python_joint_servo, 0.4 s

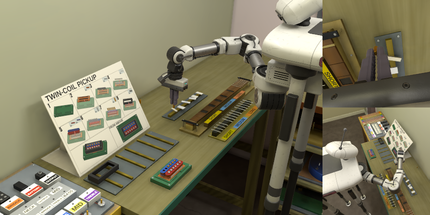R joints 57 104 -86 118 -76 87 -29, 665 23 101, 0 -1 -100, 100 0 0, 6. Torso joints 661. Base. Camera -175 1440 910, 48 -75 -45, -83 -55 3
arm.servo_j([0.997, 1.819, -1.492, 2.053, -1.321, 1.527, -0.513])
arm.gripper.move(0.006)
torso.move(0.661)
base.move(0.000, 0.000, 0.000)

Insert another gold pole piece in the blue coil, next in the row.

arm.servo_j([0.819, 1.857, -1.483, 2.161, -1.285, 1.485, -0.232])
arm.gripper.move(0.000)
